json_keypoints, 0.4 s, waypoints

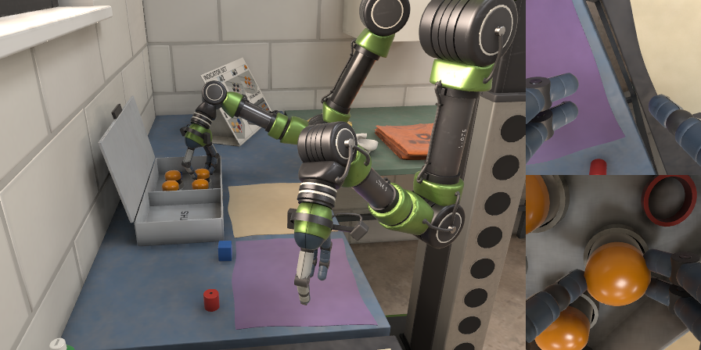R 597 -250 52, 0 0 -100, -71 -70 0, 39, tips 0 -26 144, 12 29 146, -12 29 146. L 376 397 119, 0 0 -100, 43 90 0, 52, tips 0 35 146, 12 -34 146, -12 -34 146. Base. Camera 502 1003 594, -7 -91 -41, -100 8 -1
{"right": {"points": [596.3, -250.0, 172.5, 617.4, -228.9, 52.6, 575.7, -270.2, 52.4], "thumb": [0.0, -26.5, 144.1], "index": [11.5, 29.4, 146.1], "middle": [-11.5, 29.3, 145.9]}, "left": {"points": [376.0, 397.0, 239.1, 391.9, 429.7, 119.2, 360.8, 364.9, 118.9], "thumb": [0.0, 35.3, 145.6], "index": [11.5, -33.6, 146.4], "middle": [-11.5, -33.7, 146.4]}, "base": [0.0, 0.0, 0.000]}

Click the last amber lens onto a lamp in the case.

{"right": {"points": [596.6, -249.3, 173.4, 619.1, -226.9, 53.3, 573.7, -272.0, 53.4], "thumb": [0.0, -30.0, 144.3], "index": [11.5, 32.7, 146.4], "middle": [-11.5, 32.6, 146.2]}, "left": {"points": [376.9, 396.9, 239.0, 392.4, 430.0, 119.1, 360.5, 364.8, 118.9], "thumb": [0.0, 35.2, 145.6], "index": [11.5, -34.3, 146.4], "middle": [-11.5, -33.8, 146.4]}, "base": [0.1, 0.0, 0.000]}
